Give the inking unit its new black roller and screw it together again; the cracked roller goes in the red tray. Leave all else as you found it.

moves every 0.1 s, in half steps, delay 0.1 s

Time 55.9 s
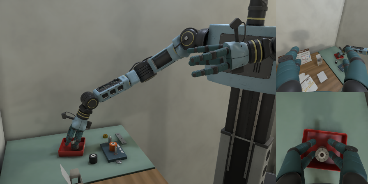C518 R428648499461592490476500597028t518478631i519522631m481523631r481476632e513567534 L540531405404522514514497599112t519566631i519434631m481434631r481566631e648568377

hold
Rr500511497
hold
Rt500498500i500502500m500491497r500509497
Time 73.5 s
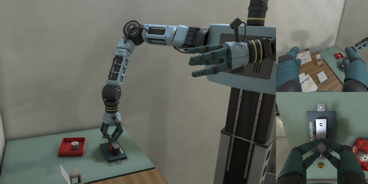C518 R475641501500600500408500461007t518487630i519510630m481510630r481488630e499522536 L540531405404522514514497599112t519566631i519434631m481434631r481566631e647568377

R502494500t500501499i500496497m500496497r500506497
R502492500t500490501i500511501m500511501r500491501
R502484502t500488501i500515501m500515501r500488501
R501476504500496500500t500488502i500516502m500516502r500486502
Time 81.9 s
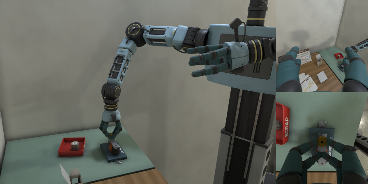C518 R474639503500600500595500532018t518484630i519517631m481504627r481494627e502524541 L540531405404522514514497599112t519566631i519434631m481434631r481566631e647569377

R481498504500638500500e489494475
R482498509500638500500
R483498513500640500500
R487498516500640500500
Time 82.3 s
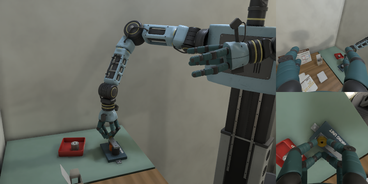C518 R470639504500600500587500451018t518483630i519517630m481504627r481494627e500522537 L540531405404522514514497599112t519566631i519434631m481434631r481566631e647569377

R490498518500640502500
R496498522500638502500e499492496
R500498522500638500500e500494500
R504498523500638500500e502494502
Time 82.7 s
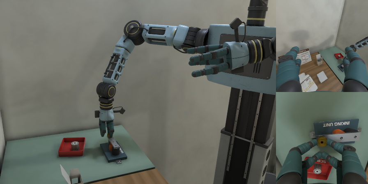C518 R468639507500600500522500402018t518483630i519517630m481504627r481494627e500521537 L540531405404522514514497599112t519566631i519434631m481434631r481566631e647569377

R508498522500640500500e500488498
R512498521500640500500e499484494
R517498518500640500500e494480480
R520498514500638500500e491476472
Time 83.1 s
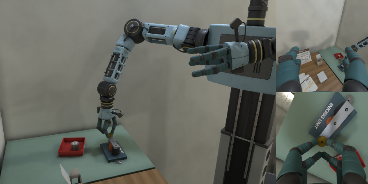C518 R469640510500600500442500419018t518483630i519517630m481504627r481494627e500520537 L540531405404522514514497599112t519566631i519434631m481434631r481566631e647569377

R522498511500638500500e489474463
R523498507500638500500e489472455
R524498501500640500500e488476449
R525498497500640500500e487478440
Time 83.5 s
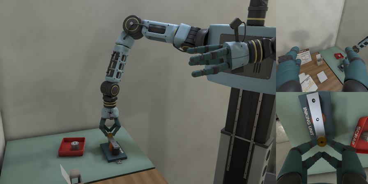C518 R472640512500600500401500488018t518483630i519517630m481504627r481494627e498515532 L540531405404522514514497599112t519566631i519434631m481434631r481566631e647569377

R524498493500640500500e489482441
R521498488500640500500e491488443
R517498485500640500500e494492456
R514498482498638500500e496496469
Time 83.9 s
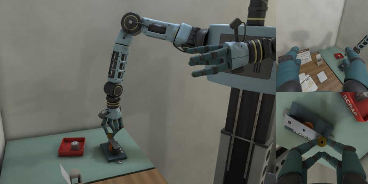C518 R476640511499600500425500566018t518483630i519517630m481504627r481494627e496511522 L540531405404522514514497599112t519566631i519434631m481434631r481566631e647569377

R510498480498638500500e497500475
R506498479498638500500e498500479
R500498478500640498500
R498498479500636498500
